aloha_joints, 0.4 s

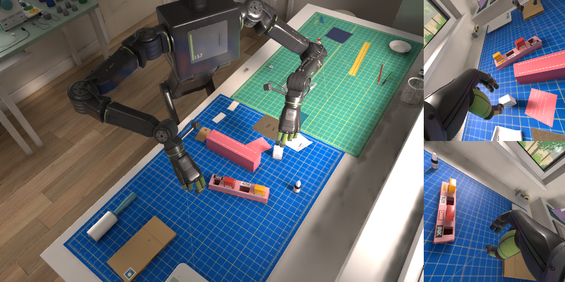R joints 86 63 -98 108 -121 50 -135, 516 -265 137, -1 0 -100, 98 21 -1, 36, tips 15 21 124, 24 72 125, 6 72 125, -10 41 66, -21 39 59. L joints 46 43 -50 112 56 -70 18, 472 115 124, -5 -6 -100, -79 62 0, 36, tips 15 -21 124, 24 -72 125, 6 -72 125, -10 -40 66, -22 -39 60. Torso joints 405. Base. Camera 1107 -429 1102, -59 24 -77, 43 90 -5
[0.810, 0.742, -0.878, 1.949, 0.983, -1.221, 0.309, 0.38, 0.015, -0.021, 0.124, 0.024, -0.072, 0.125, 0.006, -0.072, 0.125, -0.010, -0.040, 0.066, -0.022, -0.039, 0.060, 1.504, 1.098, -1.715, 1.885, -2.109, 0.881, -2.355, 0.37, 0.015, 0.021, 0.124, 0.024, 0.072, 0.125, 0.006, 0.072, 0.125, -0.010, 0.041, 0.066, -0.021, 0.039, 0.059, 0.405, 0.000, 0.000, 0.000]

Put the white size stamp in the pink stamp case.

[0.775, 0.743, -0.913, 1.947, 0.911, -1.170, 0.256, 0.38, 0.015, -0.021, 0.124, 0.024, -0.073, 0.125, 0.006, -0.072, 0.125, -0.010, -0.040, 0.066, -0.021, -0.039, 0.060, 1.503, 1.097, -1.714, 1.886, -2.112, 0.882, -2.349, 0.38, 0.015, 0.021, 0.124, 0.024, 0.073, 0.125, 0.006, 0.073, 0.125, -0.010, 0.041, 0.066, -0.021, 0.040, 0.059, 0.405, 0.000, 0.000, 0.000]
